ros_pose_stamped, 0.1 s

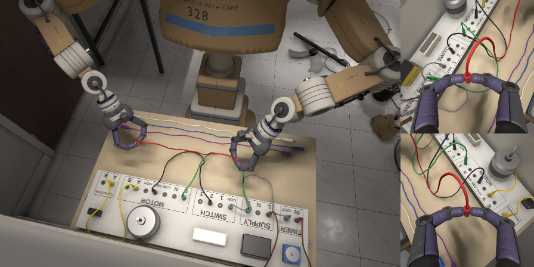R 480 -196 155, 39 47 -79, 81 -58 6, 7, tips 0 -12 130, 0 11 131. L 482 121 157, 39 -47 -79, -84 -53 -10, 7, tips 0 13 129, 0 -11 130. Base. Camera 764 99 890, -44 -12 -89, -20 98 -4
right_pose: {position: {x: 0.4803, y: -0.1959, z: 0.1549}, orientation: {x: -0.837, y: -0.443, z: -0.298, w: 0.120}}
right_gripper: {position: 0.0067}
right_thumb: {thumb_x: 0.0000, thumb_y: -0.0122, thumb_z: 0.1296}
right_index: {index_x: 0.0000, index_y: 0.0112, index_z: 0.1314}
left_pose: {position: {x: 0.4818, y: 0.1206, z: 0.1566}, orientation: {x: 0.823, y: -0.469, z: 0.301, w: 0.112}}
left_gripper: {position: 0.0070}
left_thumb: {thumb_x: 0.0000, thumb_y: 0.0126, thumb_z: 0.1293}
left_index: {index_x: 0.0000, index_y: -0.0110, index_z: 0.1304}
base: {forward: 0.0000, left: 0.0000, turn_left: 0.000}

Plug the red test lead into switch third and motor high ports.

right_pose: {position: {x: 0.5193, y: -0.1768, z: 0.1584}, orientation: {x: -0.828, y: -0.407, z: -0.352, w: 0.157}}
right_gripper: {position: 0.0000}
right_thumb: {thumb_x: 0.0000, thumb_y: 0.0068, thumb_z: 0.1155}
right_index: {index_x: 0.0000, index_y: -0.0189, index_z: 0.1064}
left_pose: {position: {x: 0.5202, y: 0.0704, z: 0.1602}, orientation: {x: 0.817, y: -0.428, z: 0.355, w: 0.151}}
left_gripper: {position: 0.0000}
left_thumb: {thumb_x: 0.0000, thumb_y: -0.0043, thumb_z: 0.1171}
left_index: {index_x: 0.0000, index_y: 0.0169, index_z: 0.1074}
base: {forward: -0.0001, left: -0.0001, turn_left: 0.000}
